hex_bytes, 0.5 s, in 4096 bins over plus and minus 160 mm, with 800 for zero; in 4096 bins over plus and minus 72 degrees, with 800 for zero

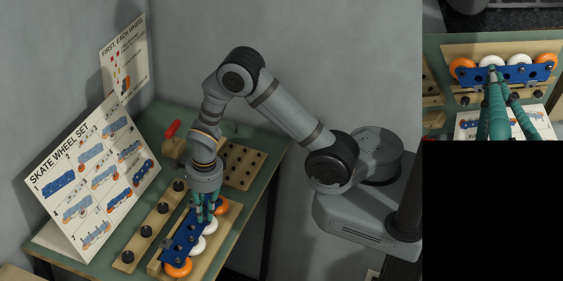R -5 1239 1097, 0 100 -1, 27 -1 -96, 17. Base. Camera 1304, 1 66 75, 100 -1 0

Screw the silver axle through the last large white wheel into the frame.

80B7FD8017FE809171DD3800800800
